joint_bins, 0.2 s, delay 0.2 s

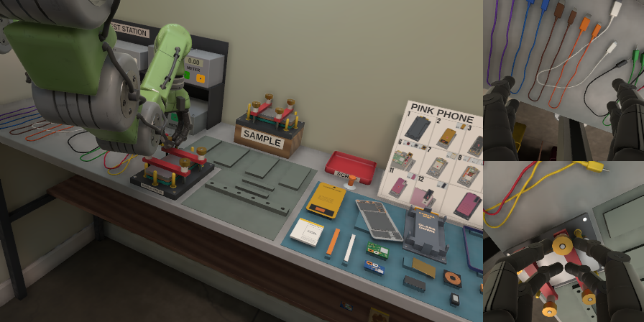R joints -28 30 10 75 117 151 162, 536 48 80, 1 0 -100, 96 -29 1, 26, tips 18 -21 147, 18 21 147, -18 9 143, -18 -8 143. L joints 34 9 73 25 127 138 -147, 496 480 145, 0 0 -100, 50 -87 0, 126, tips 18 74 147, 18 -74 147, -18 -74 147, -18 74 147. Torso joints 747. Base. Camera -122 -545 498, 77 43 -46, 54 -84 11

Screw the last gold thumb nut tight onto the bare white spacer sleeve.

128 130 134 115 135 119 49 70 128 130 129 128 128 128 128 130 129 128 126 129 128 128 128 128 128 128 128 255 128 128 128 128 128 128 128 128 128 128 128 128 128 128 128 128
